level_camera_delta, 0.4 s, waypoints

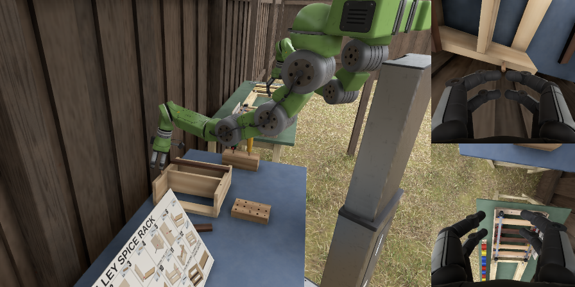R 353 446 1583, -3 100 5, -99 -4 14, 60, tips 19 -38 146, 18 38 147, -18 38 146, -18 -38 147. L -233 641 1081, -23 97 -7, 3 -6 -100, 5, tips 18 11 131, 18 -11 131, -18 -11 130, -18 11 131. Base. Camera 790, 1 43 90, 100 -3 0

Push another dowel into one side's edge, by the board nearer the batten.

R500501501500500500499t500499500i500500500m500500500r500500500 L500512499499500500495t500495500i500506500m500506500r500495500 B500500500
